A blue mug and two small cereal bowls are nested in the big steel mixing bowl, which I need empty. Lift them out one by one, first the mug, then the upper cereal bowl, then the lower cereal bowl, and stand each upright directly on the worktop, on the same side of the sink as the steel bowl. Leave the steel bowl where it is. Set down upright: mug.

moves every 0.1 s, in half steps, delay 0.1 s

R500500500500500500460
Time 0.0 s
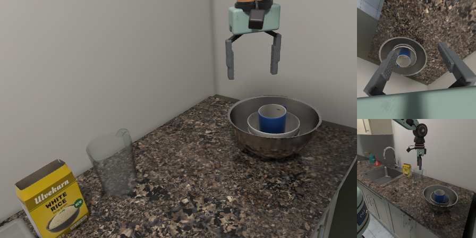C528 R533545390500600500400500497080e556445307

R507508516500506500460
R517524541500516497460
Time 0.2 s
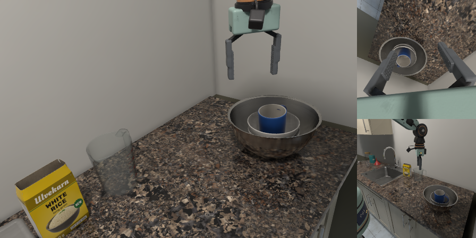C528 R533545390500600500400500497080e556445307

R528544572500524497500
R537560592500530494460
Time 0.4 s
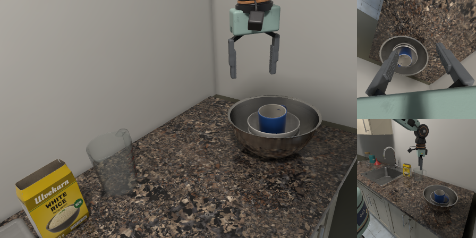C528 R535547393501600500400501501061e555446309

R542570604501532496476
R543576607501532496500
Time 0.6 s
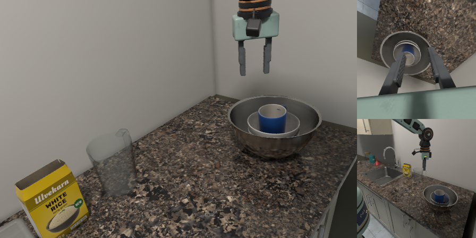C528 R538551401502600499400502509038e554451315

R543580607501532496500
R542586604501532496500
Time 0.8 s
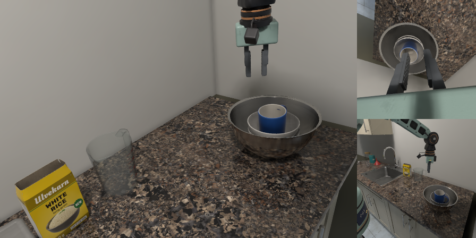C528 R541557409503600499402503518024e553457322

R541590600501532496500
R539596596501532496500
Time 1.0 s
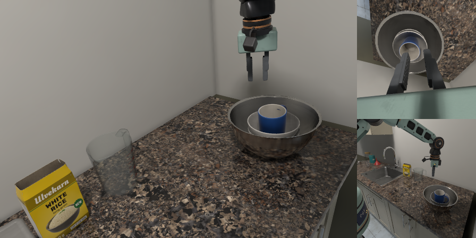C528 R544564417504600499403504526024e553465330

R536596584501532496500
R528596566501532496500
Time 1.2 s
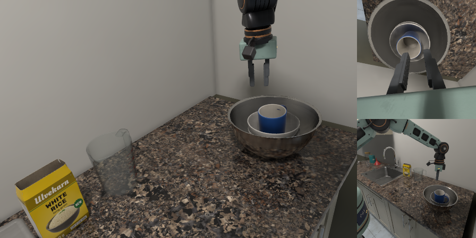C528 R547571424505600498406506534024e553473337

R519576542500526497500
R510548522500518497500
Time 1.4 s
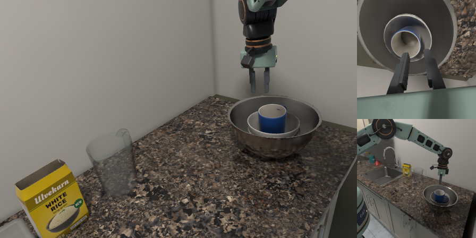C528 R549578430506600497409507542024e553482342

hold
hold
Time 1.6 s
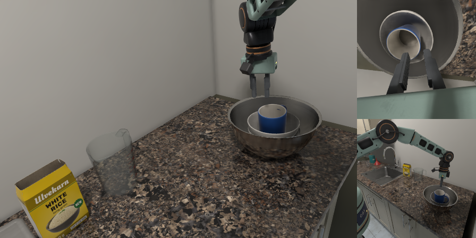C528 R550582431507600497412508546024e553488345

hold
hold
R497524500506500500500
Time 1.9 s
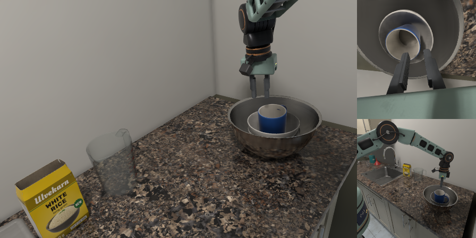C528 R550583432507600497412508547024e553489346

R494550500510500501500
R494578500513500500500
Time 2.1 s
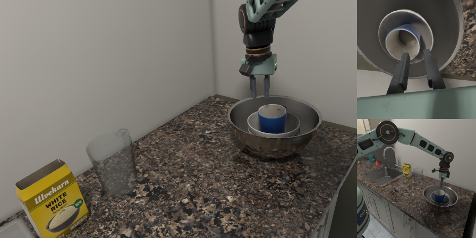C528 R550583432507600497412507547024e553489346

R500590503
R503586503507500501500
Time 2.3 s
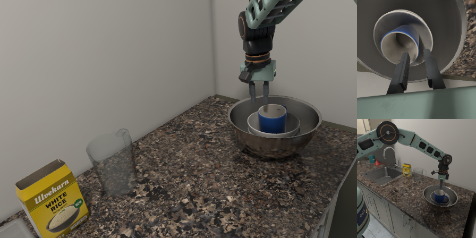C528 R549590432507600501412505547024e552491346

R506570502
R504544501
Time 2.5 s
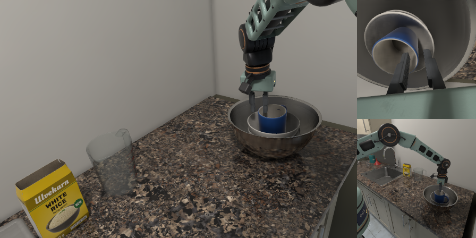C528 R550596432507600502412505547024e551492347

R503524500
hold
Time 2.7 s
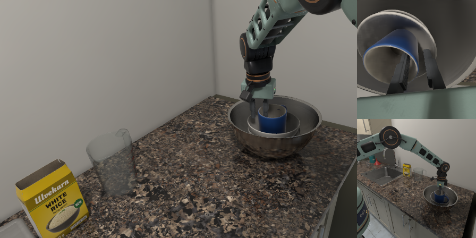C528 R550600432507600503412504547024e552494348

R500502500500500500475
hold
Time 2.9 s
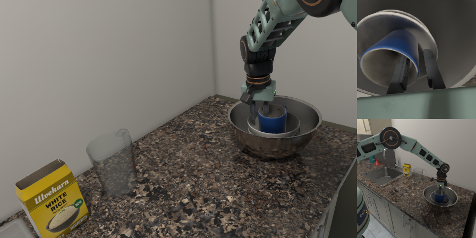C528 R550602432507600503412504547024e552495348

hold
hold
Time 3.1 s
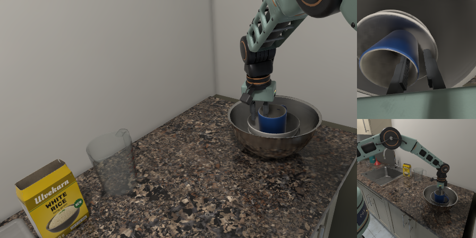C528 R550602432507600503412504547024e552495348

hold
hold
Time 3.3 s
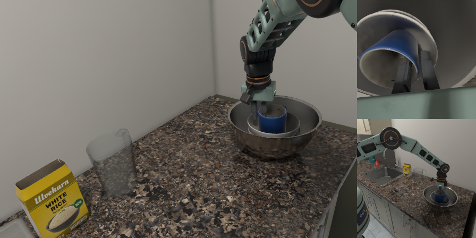C528 R550602432507600503412504547005e552495348

hold
hold
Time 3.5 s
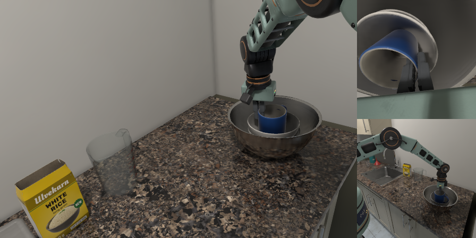C528 R550602432507600503412504547005e552495348

hold
hold
R500498497
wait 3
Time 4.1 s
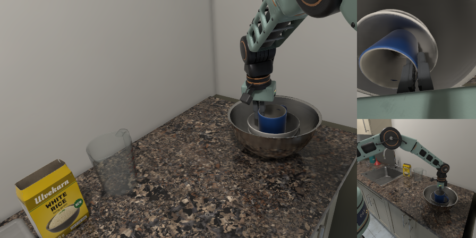C528 R550602432507600504412504547005e552495348

R498482499
R497466497497500503500
